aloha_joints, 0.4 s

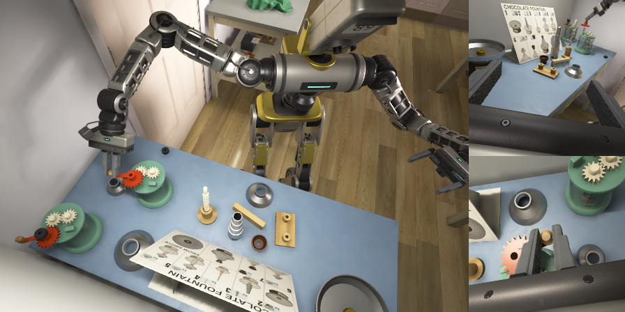R joints 49 120 -61 95 -65 39 -9, 344 -651 234, 63 -18 -75, -28 -96 0, 15. L joints 5 43 25 98 -53 90 -67, 393 307 236, 27 -96 -7, -96 -26 -8, 110. Torso joints 384. Base. Camera 721 -334 926, -52 6 -85, 6 100 4
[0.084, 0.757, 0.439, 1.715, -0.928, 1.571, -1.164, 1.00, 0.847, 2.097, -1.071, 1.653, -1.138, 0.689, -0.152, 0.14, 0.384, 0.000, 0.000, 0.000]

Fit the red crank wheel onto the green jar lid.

[0.084, 0.757, 0.439, 1.716, -0.929, 1.571, -1.164, 1.00, 0.861, 2.066, -1.126, 1.608, -1.123, 0.660, -0.205, 0.00, 0.384, 0.000, 0.000, 0.000]
